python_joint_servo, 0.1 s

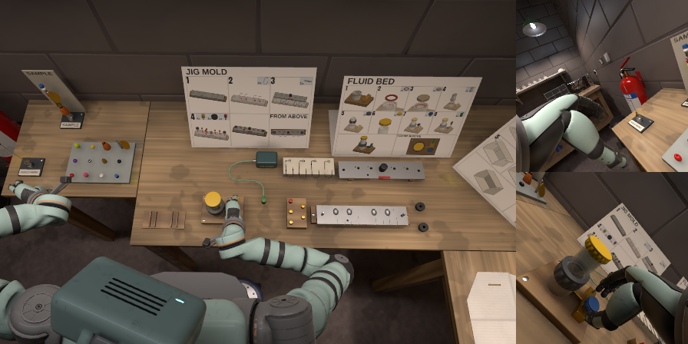R joints 26 37 -63 130 25 -111 110, 358 -99 74, 22 -1 -98, 98 1 22, 34, tips 13 16 104, 19 62 105, 5 63 105. L joints 71 92 -102 130 62 -115 -165, 389 473 187, 42 27 -87, -14 -93 -35, 72, tips 13 3 105, 19 -82 106, 5 -82 105. Torso joints 355. Base. Camera 43 -186 1187, 38 1 -93, 1 -100 0
right.servo_j([0.452, 0.641, -1.103, 2.260, 0.435, -1.929, 1.926])
right.gripper.move(0.034)
right.move_thumb(0.013, 0.016, 0.104)
right.move_index(0.019, 0.062, 0.105)
right.move_middle(0.005, 0.063, 0.105)
left.servo_j([1.245, 1.603, -1.775, 2.276, 1.083, -2.013, -2.874])
left.gripper.move(0.072)
left.move_thumb(0.013, 0.003, 0.105)
left.move_index(0.019, -0.082, 0.106)
left.move_middle(0.005, -0.082, 0.105)
torso.move(0.355)
base.move(0.000, 0.000, 0.000)

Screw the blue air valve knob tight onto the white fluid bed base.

right.servo_j([0.636, 0.928, -1.247, 2.296, 0.410, -1.321, 1.607])
right.move_thumb(0.012, 0.015, 0.104)
left.servo_j([1.244, 1.607, -1.776, 2.278, 1.080, -2.010, -2.877])
left.move_middle(0.005, -0.081, 0.105)
